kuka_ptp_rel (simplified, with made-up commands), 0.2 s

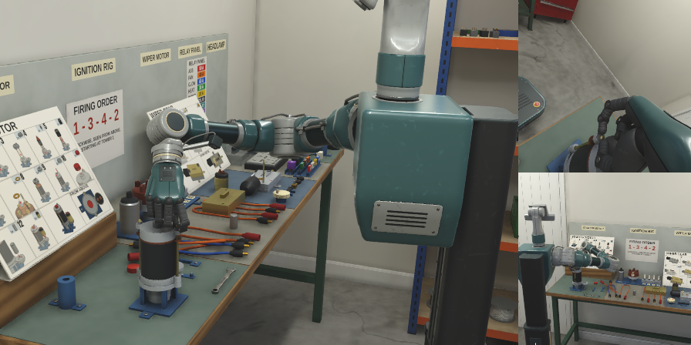R joints 59 53 -57 102 105 -82 -60, 463 -134 176, 0 -1 -100, -23 97 -1, 0, tips 16 34 107, 26 53 108, 6 44 67, -10 42 59, -22 40 54. Torso joints 786. Base. Camera 159 1017 656, 11 -95 -28, -99 -13 4

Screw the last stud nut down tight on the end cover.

PTP_REL {A1 -2.30, A2 4.61, A3 0.52, A4 6.90, A5 -7.93, A6 10.15, A7 19.65}
SET_thumb({thumb_x 0.3, thumb_y 2.2, thumb_z -0.9})
SET_index({index_x -0.6, index_y -1.3, index_z -0.8})
SET_little({little_x -0.2, little_y 0.9, little_z -0.5})
